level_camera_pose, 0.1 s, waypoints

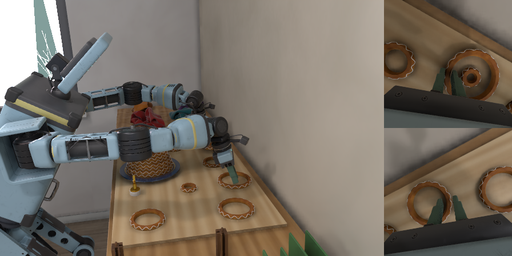R 134 597 1173, 33 94 -3, -7 -1 -100, 24. L 47 615 1644, 24 97 11, 41 0 -91, 16. Base. Camera 652, -1 32 95, 100 4 0
R534649543533594497493499400024 L512654661524597511541500409016 B500500500

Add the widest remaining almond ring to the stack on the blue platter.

R533649543533594497494499400024 L504640653523597510540500408011 B499501500
